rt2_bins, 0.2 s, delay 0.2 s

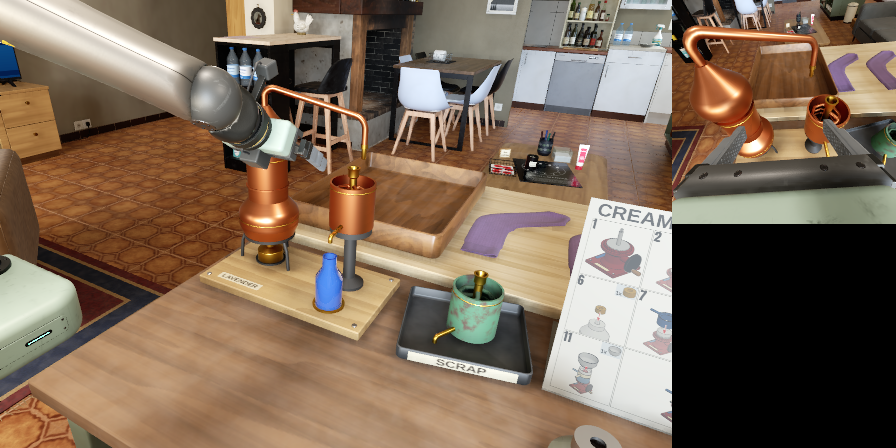R 418 443 265, -3 83 -56, 100 4 0, 110. Base. Camera 834 -179 499, -42 80 -43, 88 47 3

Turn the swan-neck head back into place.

0 110 132 139 126 128 152 0 128 128 128
